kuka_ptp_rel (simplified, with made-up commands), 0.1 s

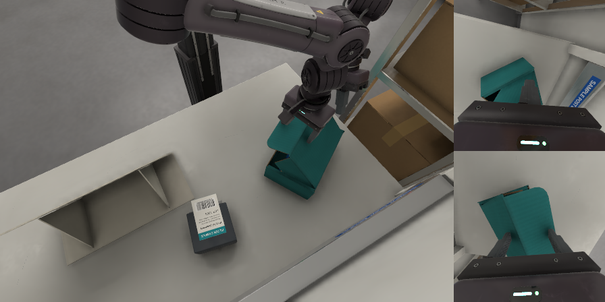R joints 92 14 -112 80 -69 7 59, 505 -51 187, -3 0 -100, -99 -13 3, 79. L joints 89 41 -126 104 -26 -24 47, 528 121 147, 46 -24 -85, 88 -2 48, 0. Torso joints 932. Base. Camera 665 -385 734, -38 23 -90, 62 79 -6

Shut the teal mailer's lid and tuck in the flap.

R: GRIP(78.5)
L: PTP_REL {A1 0.32, A2 -2.49, A3 -1.39, A4 -4.68, A5 1.86, A6 4.50, A7 -10.34}
